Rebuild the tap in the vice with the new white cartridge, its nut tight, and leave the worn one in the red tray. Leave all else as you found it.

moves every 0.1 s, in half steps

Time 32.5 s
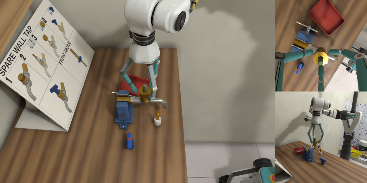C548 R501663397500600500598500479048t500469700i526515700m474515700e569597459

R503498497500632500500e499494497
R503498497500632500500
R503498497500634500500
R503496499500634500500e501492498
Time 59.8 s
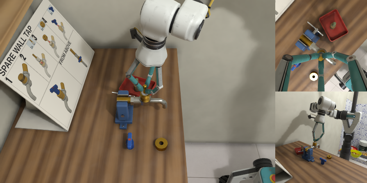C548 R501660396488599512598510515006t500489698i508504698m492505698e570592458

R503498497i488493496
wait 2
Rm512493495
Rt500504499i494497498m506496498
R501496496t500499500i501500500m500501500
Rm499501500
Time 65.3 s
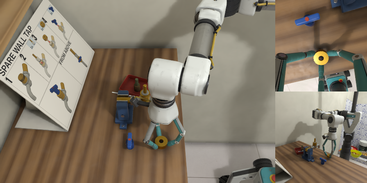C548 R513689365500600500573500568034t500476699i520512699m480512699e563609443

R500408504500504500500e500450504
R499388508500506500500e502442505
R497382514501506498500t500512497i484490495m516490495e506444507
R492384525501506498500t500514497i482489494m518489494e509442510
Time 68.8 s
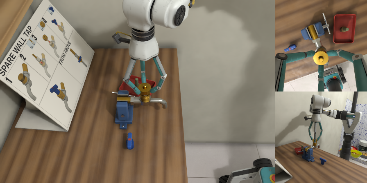C548 R501660396501600500581500559034t500476699i520512699m480511699e569595458

R503510497
R503510499
R503512499
R503510499
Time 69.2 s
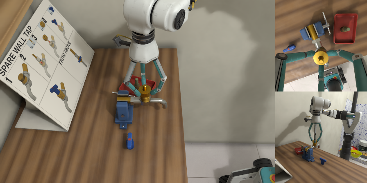C548 R501662396501600500581500559034t500476699i520511699m480512699e569596458

hold
hold
hold
R501500498500526500500t500514497i483489494m517489494
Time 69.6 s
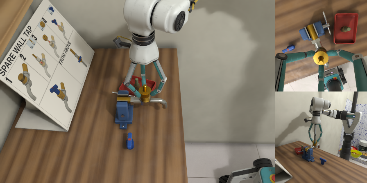C548 R501663396500600500581500558034t500476699i520511699m480512699e569597458

R501500498500556500500i482488494m518489494e499498497
R503500499500592500500
R503500499500616500500t500516495i479487492m520486492e500494500
R503500499500630500500t500519494i476487491m522484491
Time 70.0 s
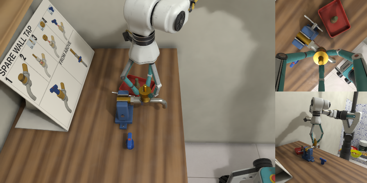C548 R501663396500600500600500505034t500476699i521510699m481512699e569596458

R501500498500634500500t500521494i473487490m525482490e502492501
R503500499500636500500t500517495i477489492m521484492
R503500499500636500500t500519494i475487490m523482490
R503500499500636500500t500520494i474486490m525481489e499492497
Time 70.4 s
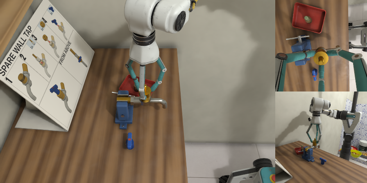C548 R501663396500600499578500437033t500476699i520511699m481512699e570595459

R503500499500636500500
R503500497500636500500
R503500499500636500500e498492495
R503500499500636500500
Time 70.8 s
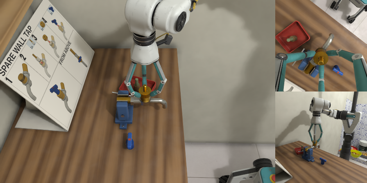C548 R501663396499600500495500400033t500476699i520511699m480512699e570593459

R503500499500636500500
R503500499500636500500e498494495
R503500499500636500500
R503500499500636500500e498486493
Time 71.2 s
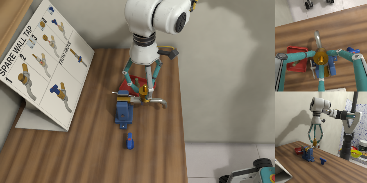C548 R501664396499600500422500437033t500476699i520511699m481512699e570591458

R503500499498636499500
R503500499498636499500i474487490m524480489
R503500499500636500500e501488496
R503500499500636500500
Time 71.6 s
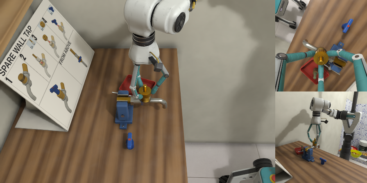C548 R501664396500600500401500516033t500476699i519512699m480511699e570589458

R503500497500636500500
R503500497500636500500i475485490m525483489e500486494
R503500497500636500500
R503500497500634500500
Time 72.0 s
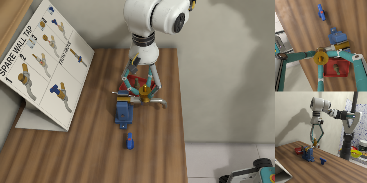C548 R501664396500600500437500578033t500476699i519512699m480511699e570586457

R503500497500632500500t500515496i481488493m520487493e503486497
R503500497500616500500t500505499i493496498m507495498
R503500497500592500500t500499500i500501500m499500500
R503500497500556500500t500499500i500501500m498500500
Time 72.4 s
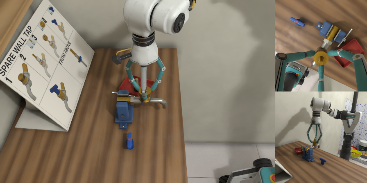C548 R501664396500600500505500600035t500475699i521513699m480512699e571583456

R503500499500526500500t500498500i501501500m498500500
Rt500498500i501501500m498500500
Rt500496500i502502500m497501500
Rt500498500
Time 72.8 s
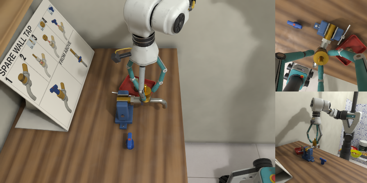C548 R501664396501600500516500599042t500471699i523514699m476513699e571583456

R501496496500496500500i502501500m497502500
R501496496500476500500t500499500i502500500
R501496498500448500500i502500500m499502500e498506499
R503496499500412500500
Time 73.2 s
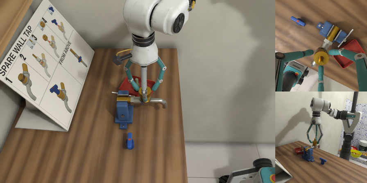C548 R501664396501600500497500600046t500470699i526515699m474515699e571584456

R503496499500386500500
R503496499500370500500e497518503
R503496499500366500500
R503496499500364500500
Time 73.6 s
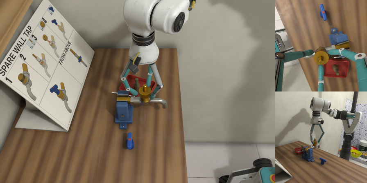C548 R501663396500600500427500568047t500470699i526515699m474515699e571586457

R503498499500366500500e497520503
R501498498500364500500
R501498496500364500500e499512502
R503498497500364500500
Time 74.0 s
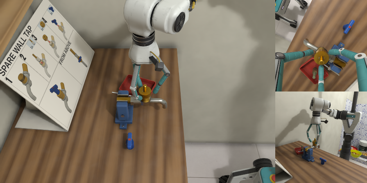C548 R501664397500600500400500491047t500470699i526515699m474515699e570589458

R503496497500366500500
R503496499500366500500e497514501
R501498498500364500500
R501498498500364500500
